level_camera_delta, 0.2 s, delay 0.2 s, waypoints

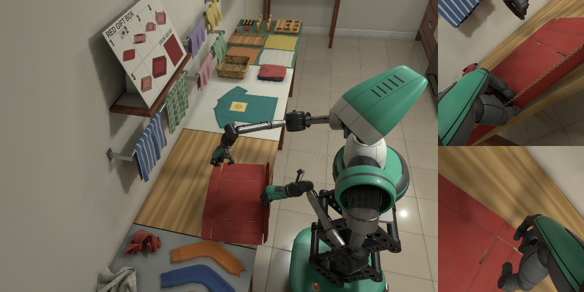R -40 1217 1153, 31 95 -3, -94 31 14, 27, tips 16 18 106, 16 76 108, 6 44 74, -10 40 66, -21 39 60. L 157 1270 970, -30 95 6, 93 31 -22, 0, tips 16 -41 125, 22 -54 125, 4 -53 125, -12 -51 122, -27 -50 109. Base. Camera 1303, -4 68 73, 100 6 0

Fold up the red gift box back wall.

R500501500500500501499t500500500i500500500m500500500r500500500l500500500 L500501500500501500500t501481492i499509496m500505498r500502499l499499500 B500500500
